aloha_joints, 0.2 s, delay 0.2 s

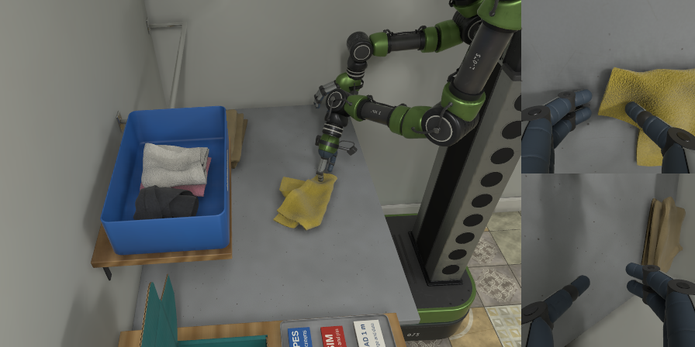R joints 0 -35 121 0 -84 -6, 332 -213 123, 67 7 -74, 74 7 67, 43, tips 0 -31 146, 12 29 147, -12 30 147. L joints -51 0 78 -39 -93 -63, 358 3 20, 6 0 -100, 47 88 3, 39, tips 0 29 146, 12 -27 147, -12 -27 147. Torso joints 722. Base. Camera 574 1041 1001, -1 -73 -68, -100 4 -3
[-0.883, -0.005, 1.365, -0.684, -1.628, -1.099, 0.31, 0.000, 0.029, 0.146, 0.012, -0.027, 0.147, -0.012, -0.027, 0.147, 0.007, -0.610, 2.118, 0.005, -1.472, -0.105, 0.34, 0.000, -0.031, 0.146, 0.012, 0.029, 0.147, -0.012, 0.030, 0.147, 0.722, 0.000, 0.000, 0.000]

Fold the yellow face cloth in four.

[-0.878, -0.002, 1.349, -0.684, -1.616, -1.096, 0.23, 0.000, 0.025, 0.145, 0.012, -0.023, 0.146, -0.012, -0.024, 0.146, 0.008, -0.610, 2.119, 0.005, -1.473, -0.106, 0.34, 0.000, -0.031, 0.146, 0.012, 0.030, 0.147, -0.012, 0.030, 0.147, 0.722, 0.000, 0.000, 0.000]
